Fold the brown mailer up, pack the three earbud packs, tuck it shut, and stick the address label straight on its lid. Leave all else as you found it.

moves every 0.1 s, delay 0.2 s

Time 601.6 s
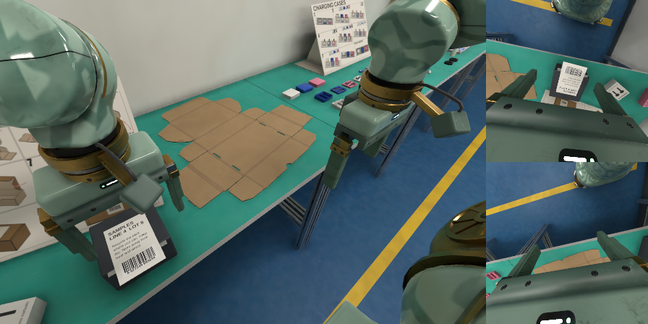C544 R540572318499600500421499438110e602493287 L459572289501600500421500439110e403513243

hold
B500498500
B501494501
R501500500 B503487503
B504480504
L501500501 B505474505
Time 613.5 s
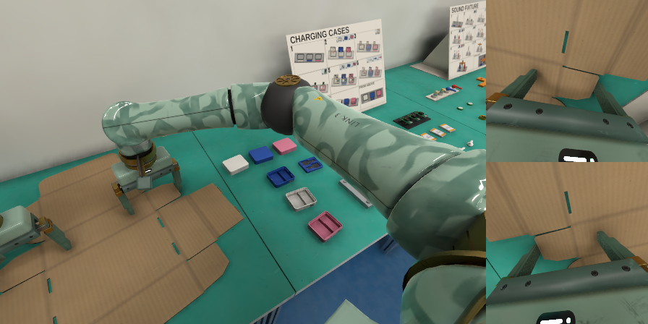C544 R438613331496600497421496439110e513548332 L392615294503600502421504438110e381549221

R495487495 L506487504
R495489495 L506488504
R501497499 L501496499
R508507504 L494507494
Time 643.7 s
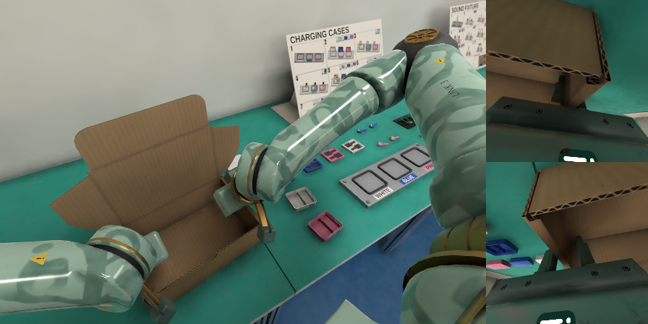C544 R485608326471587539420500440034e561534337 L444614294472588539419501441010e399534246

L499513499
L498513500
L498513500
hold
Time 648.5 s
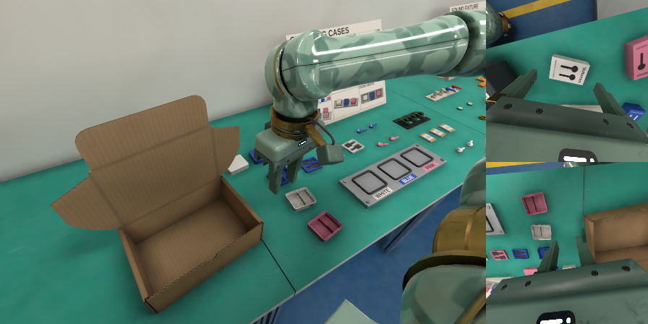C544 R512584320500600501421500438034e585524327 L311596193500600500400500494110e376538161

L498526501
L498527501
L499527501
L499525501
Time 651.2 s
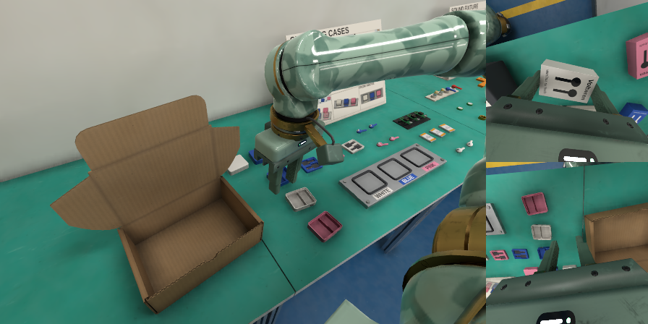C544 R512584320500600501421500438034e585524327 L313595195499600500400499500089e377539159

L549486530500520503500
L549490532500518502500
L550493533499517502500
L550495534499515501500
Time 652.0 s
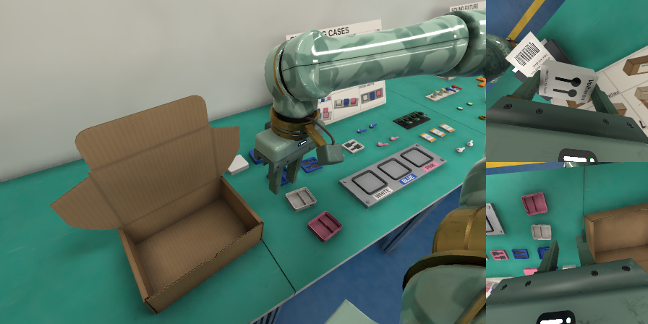C544 R512584320500600501421500438034e585524327 L354587222489599500413490549089e380538152

L553502533499511499500
L553503532499510499500
L554503531499510498500
L554503532499509498500
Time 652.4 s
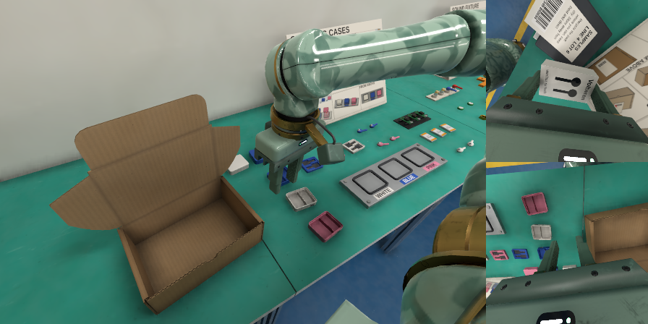C544 R512583320500600501421501438034e585524327 L376587236489599500422491562089e376534163

L554504532499508498500
L554504533499508497500
L552502533500507497500
L553501534500506497500
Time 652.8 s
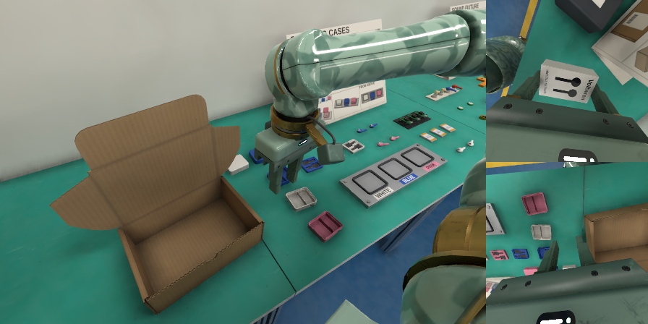C544 R512584320500600501421501438034e585524326 L398589249491600500430494571089e372530184

L553501535500505497500
L552501536500504497500
L550501537500503497500
L550500537500503497500
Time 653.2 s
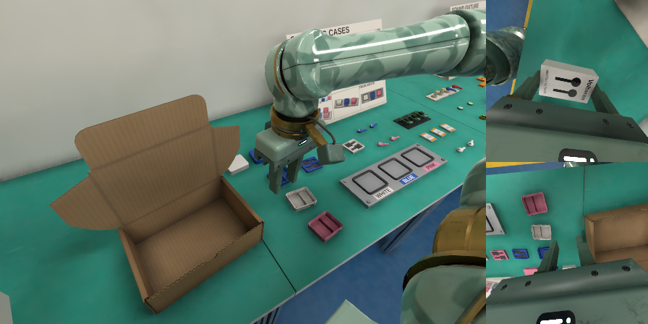C544 R512584319500600501421501438034e585524326 L420589264494600500436496577089e376526209

L551499538500503497500
L549498539501503497500
L549498539501502497500
L549498540
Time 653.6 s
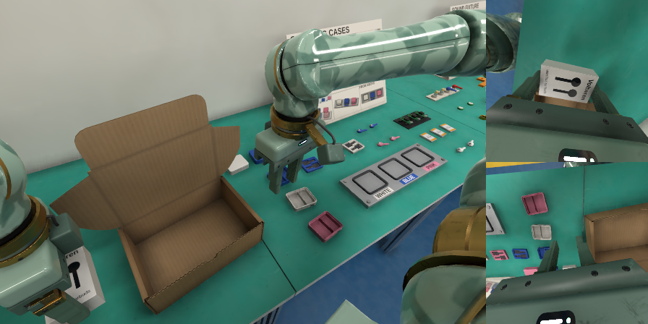C544 R512584319500600501421501438034e585524326 L440589280497600499439499579089e388524232

L547497538501501498500
L531498525501501498500
L513499510
hold
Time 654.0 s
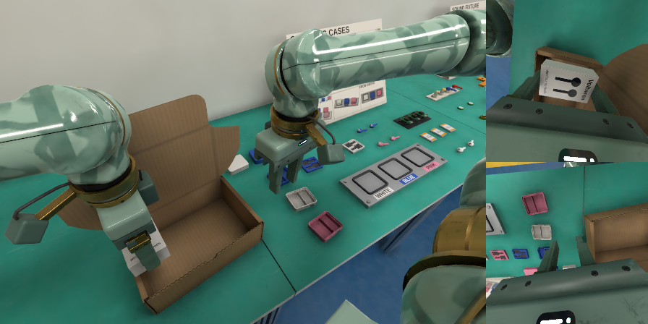C544 R512584319500600501421501438034e585524326 L456588294499600499440500580089e401524245

hold
L502515500
L502531499500501500500
L502539499
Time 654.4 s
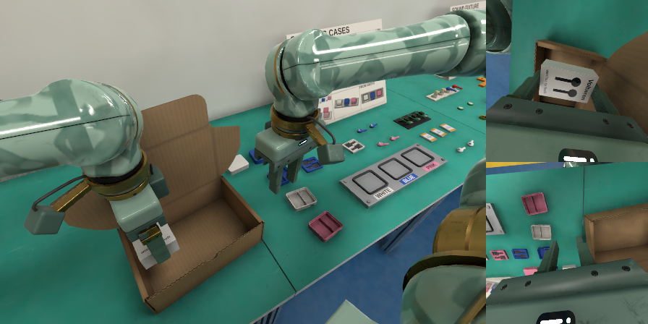C544 R512584320500600501421500438034e585524327 L458590295500600500440500580089e403526248

L501538499
L501537499
L500535499
L500523499
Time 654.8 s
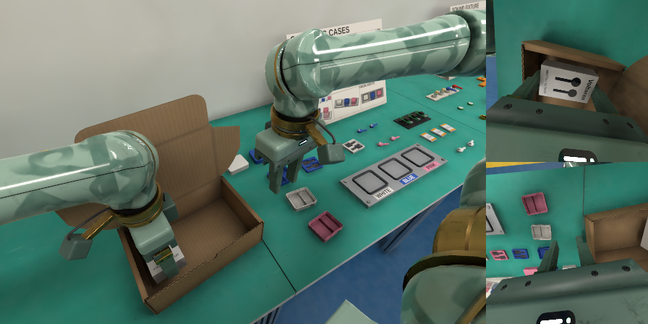C544 R512584319500600501421500438034e585524326 L458605295500600500441500581089e404535249

L500510499500500500511
hold
hold
hold
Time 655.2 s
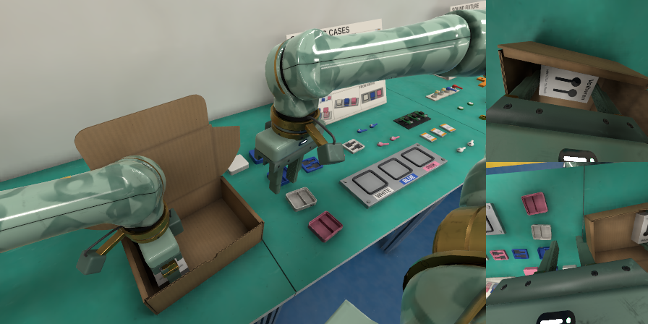C544 R512584320500600501421500438034e585524326 L458613295500600499441500581100e404542250

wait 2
L500483500
L500465500
L500453499
L501453499
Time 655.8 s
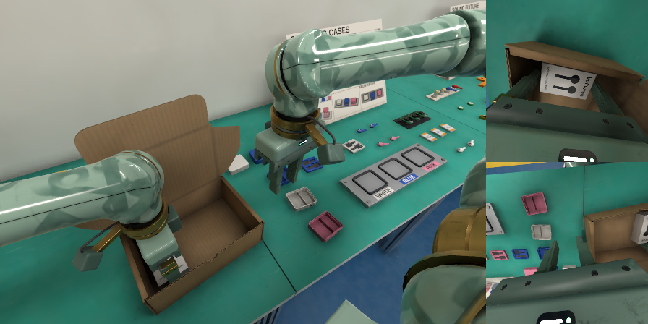C544 R512584319500600501421500438034e585524326 L458606295500600500441500581100e404537249

L501469500
hold
hold
hold
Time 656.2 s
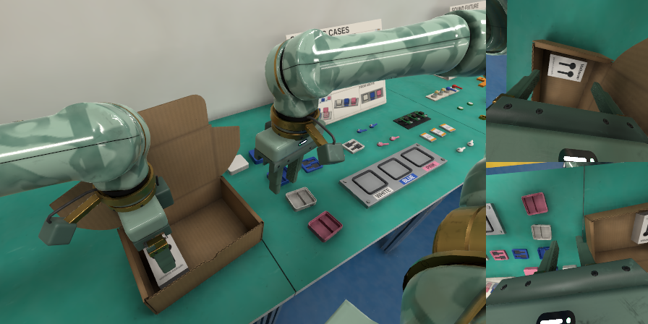C544 R512584320500600501421500438034e585524327 L458593295500600500441500581100e404528248

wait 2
B500502498
B498509493
B496519485
B494529476
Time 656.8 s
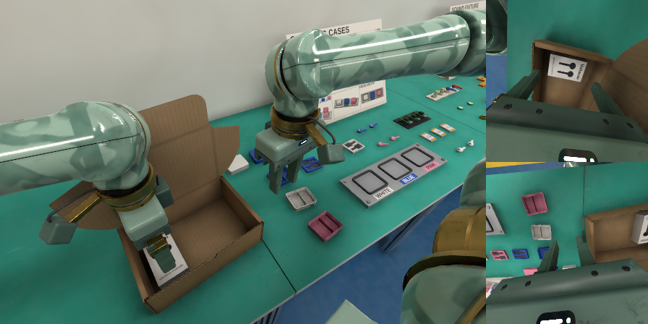C544 R512584319500600500421500438034e585524325 L458593295500600499441500581100e403528248

B493537469
B491545463
B490551458
B490556453
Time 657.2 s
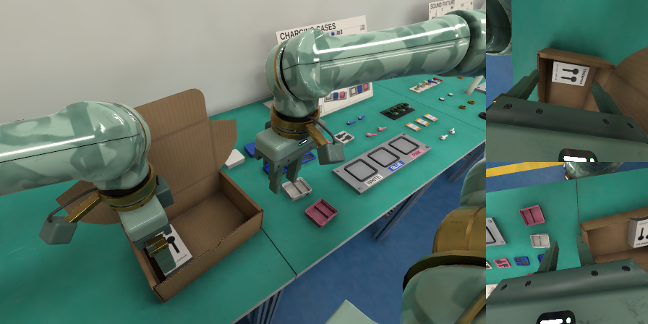C544 R512584319500600500421500438034e585524323 L458593295499600499441500581100e403528248

B489559451
B489561449
L500499499 B489562449
B489560451
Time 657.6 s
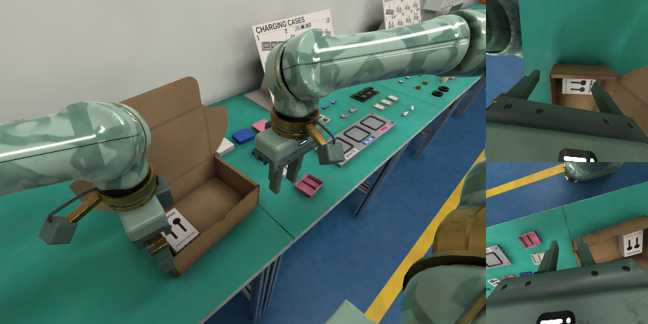C544 R512584319500600500421500438034e585524322 L458593295500600499441500581100e403528248

B490556454
B491551457
B492545463
B492537470
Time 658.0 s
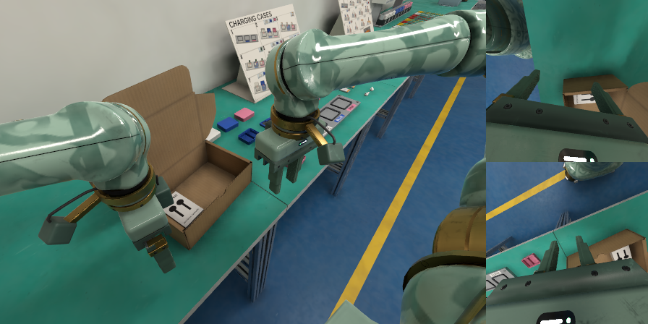C544 R512583320500600501421500438034e585524324 L458593295500600500441500581100e403528248

B494528477
B496519484
B498509492
hold
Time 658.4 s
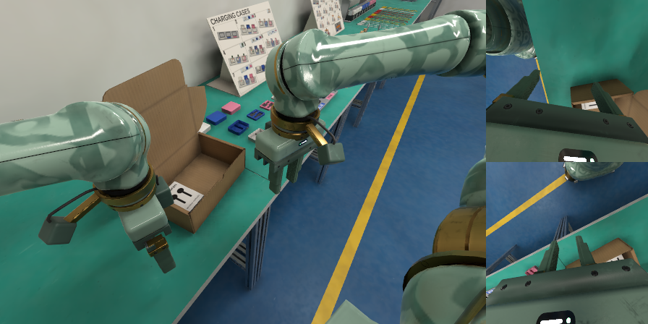C544 R512583320500600501421501438034e585524326 L458593295500600500441500581100e404528249

hold
hold
hold
L485492482500501500510
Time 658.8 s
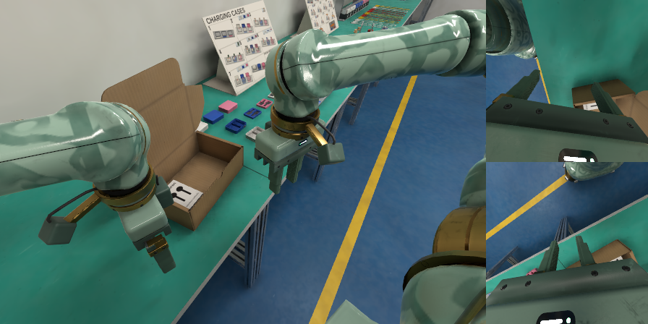C544 R512584319500600501421500438034e585524326 L458593295500600499441500581100e404528248

L470484464499501501500
L462480456499501501500
L461482455499501501500
L461484457499501501500
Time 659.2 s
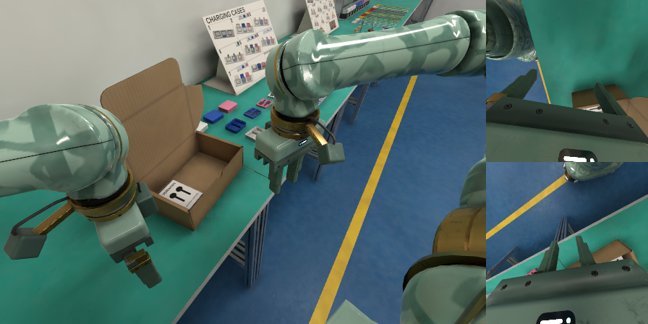C544 R512584319500600500421500438034e585524326 L452590287499600499442500581110e397525242

L461485457498501502500
L459486457498502502500
L459488457498502502500
L457491457498501502500
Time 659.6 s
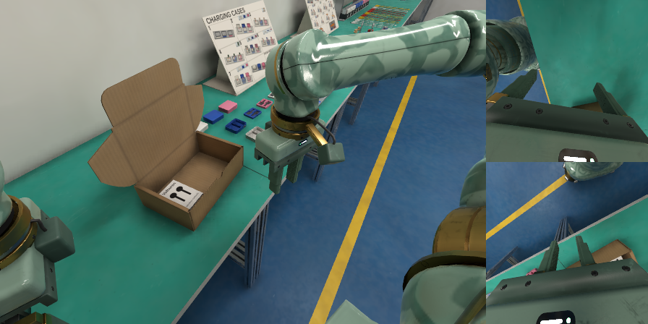C544 R512584320500600500421500438034e585524326 L434582267497600498443500582110e381519216

L457493457498501502500
L457495458497501502500
L456497458498501502500
L456500457498501502500
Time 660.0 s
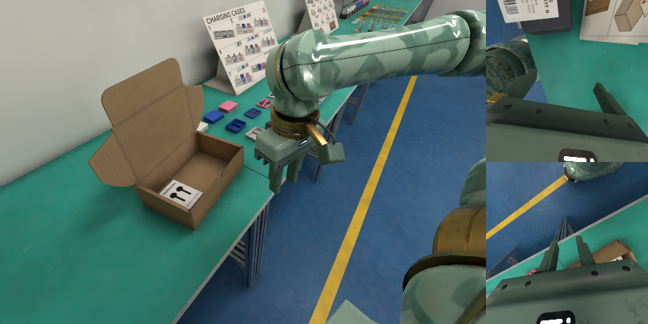C544 R512584320500600500421500438034e585524326 L416579249495600497445500584110e374521190

L457501457498501502500
L459501456498501502500
L460502454498501502500
L461502453498501502500
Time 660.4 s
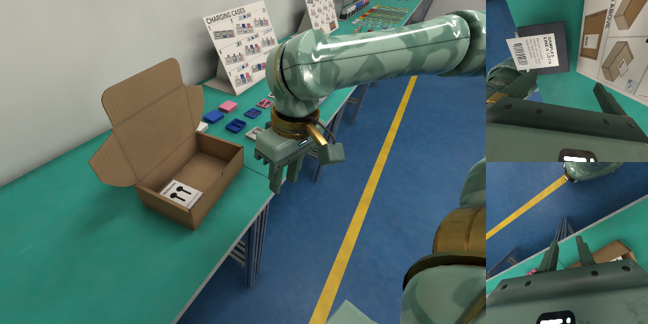C544 R512584320500600500421500438034e585524326 L397579232493600495447500585110e376529163

L462501453498501502500
L463500452
L463500451499500502500
L462501451499500502500
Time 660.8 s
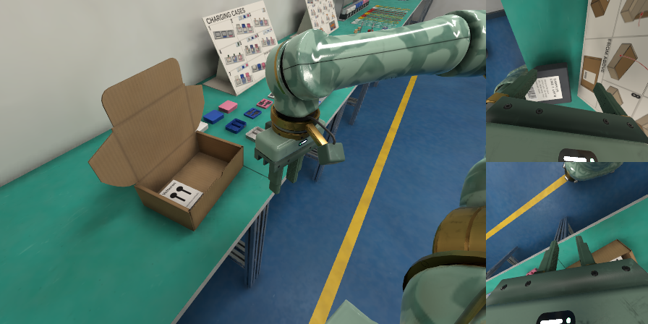C544 R512584320500600500421500438034e585524326 L381579212491599494448500585110e386539142

L461501453498500502500e524519475
L461502455e520514480
L459503456
L456504458499500502500
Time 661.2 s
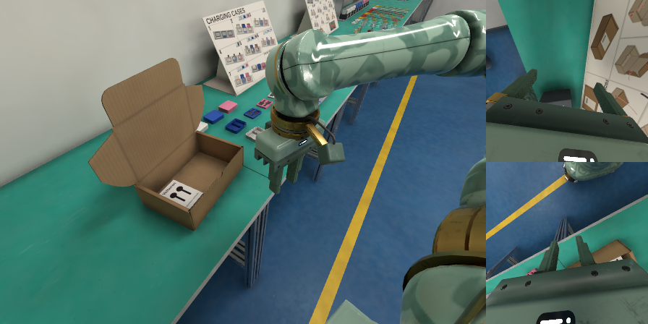C544 R512584320500600500421500438034e585524327 L365580192489599493448500586110e396547130

L454505461
L451508466499499502500e497509505
L448510471
L446513478
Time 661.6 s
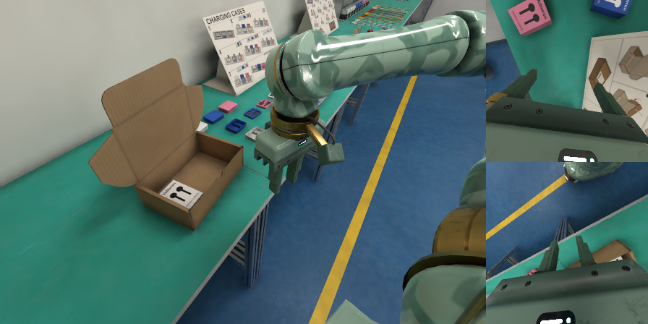C544 R512584320500600501421500438034e585524327 L349582178488599493448500586110e399549128

L446515485499500502500
L444517494499499502500
L444518501499499502500
L445519506499499503500
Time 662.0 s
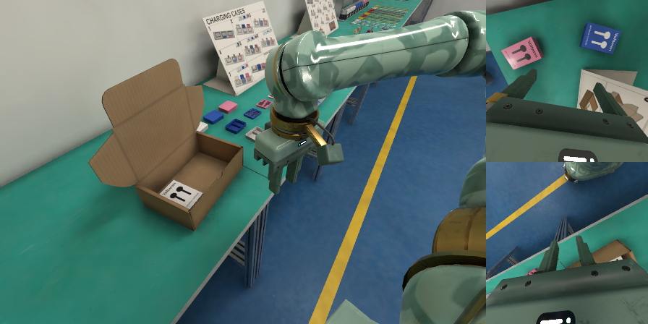C544 R512584320500600501421500438034e585524327 L324588168488599492447500585110e390546137

L449518510e471477553
L467511509499500503500e482492538
hold
hold
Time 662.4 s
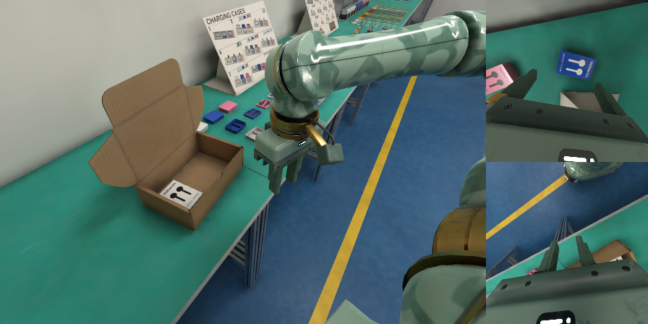C544 R512584320500600501421500438034e585524327 L302596171487599491446501584110e378536155

L500499499
L499502500
L499511499
L499521498
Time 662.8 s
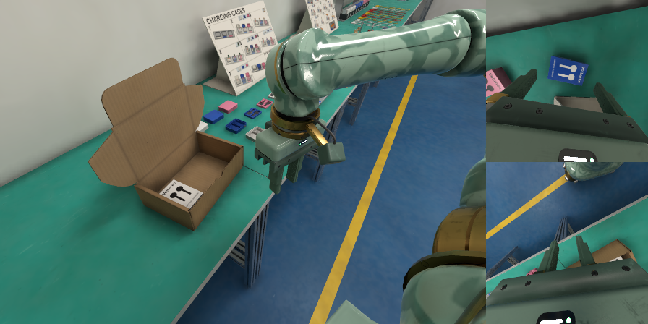C544 R512583319500600501421500438034e585524327 L301596171485598491446500584110e378536155

L498526498500501500500
L498526498
L498526498
L498524498
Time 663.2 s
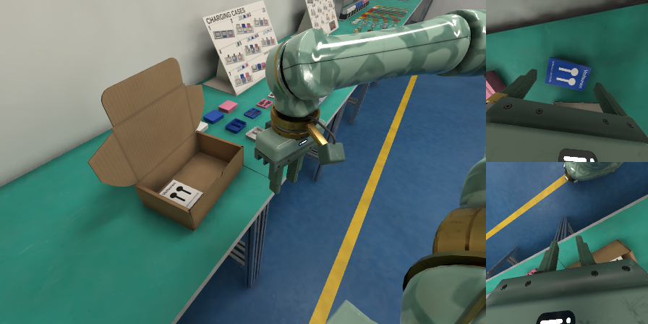C544 R512583319500600501421500438034e585524326 L300606170485598490447500585110e377539158

L499516499
hold
hold
L500499500
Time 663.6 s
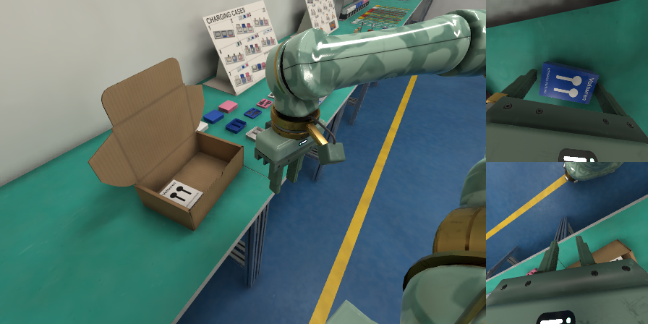C544 R512583319500600501421500438034e585524326 L300614170485598490447500585110e376541160

L500500500500500500476
hold
hold
hold
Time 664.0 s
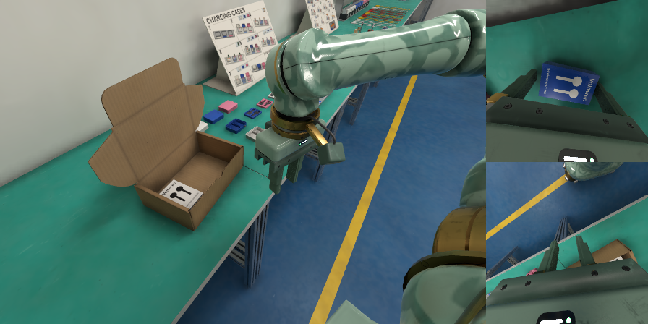C544 R512583319500600501421500438034e585524326 L300614170485598491447500585089e376541160

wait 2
L501483500
L502466501
L503457501
L506459500
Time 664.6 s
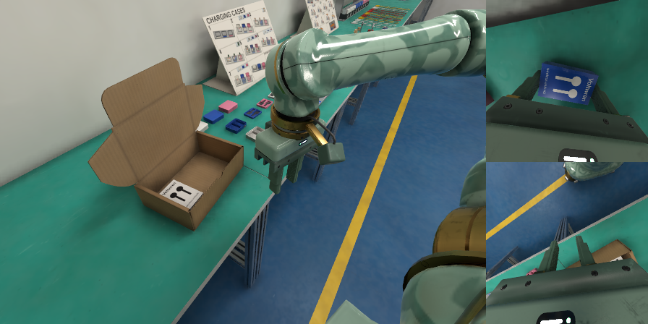C544 R512583319500600501421501438034e585524326 L300610170485598491447500585089e377539158

L520462493500496501500
L537466487499491502500
L548469489499487503500
L551471496499486503500
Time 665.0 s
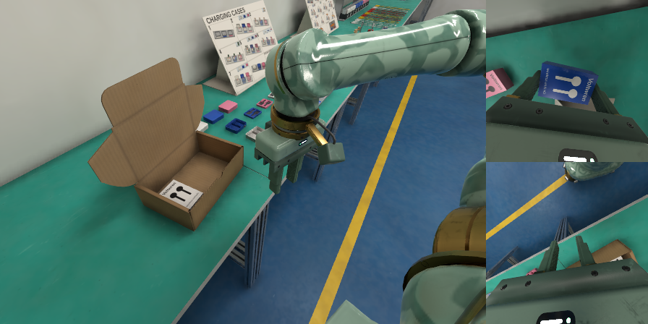C544 R512583319500600500421500438034e585524326 L306593168484598490444499583089e384539144

L551477507499485502500
L551483517499484502500
L550490527500485502500
L548495534500485501500
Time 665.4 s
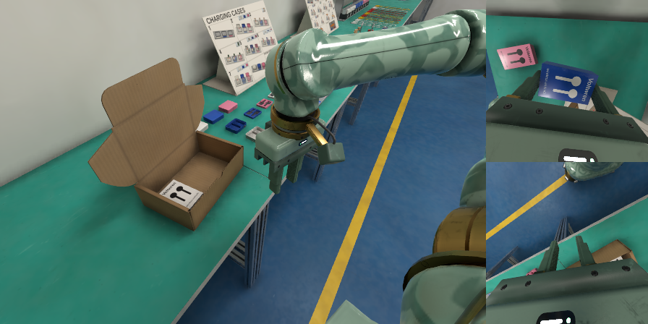C544 R512583319500600501421500438034e585524327 L324582168481597486430497571089e392545134

L546500539500486500500
L545503542501488500500
L544504542501489500500
L546504542502489499500
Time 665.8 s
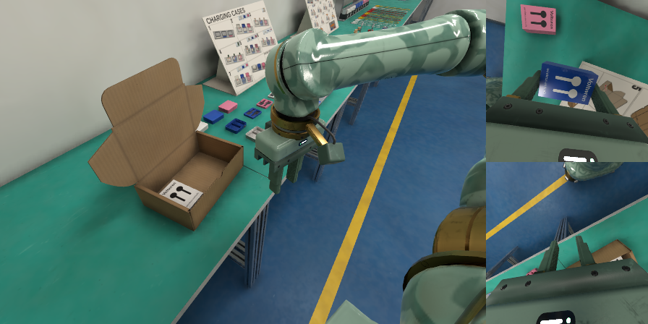C544 R512583319500600501421501438034e585524326 L347579184481596481415494553089e392542134

L546503540502490498500
L548503540502490498500
L549502539501491498500
L549502538501492498500e479490537
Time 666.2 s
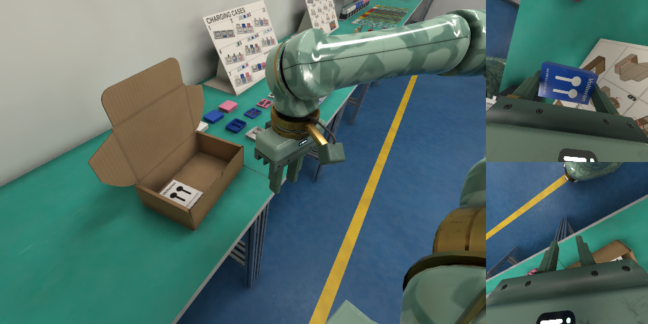C544 R512583319500600501421501438034e585524326 L365581201484597480408492539089e385539143

L549501539502492497500e480486541
L549500538502492496500e483483546
L549501539502492496500
L549500540502492496500
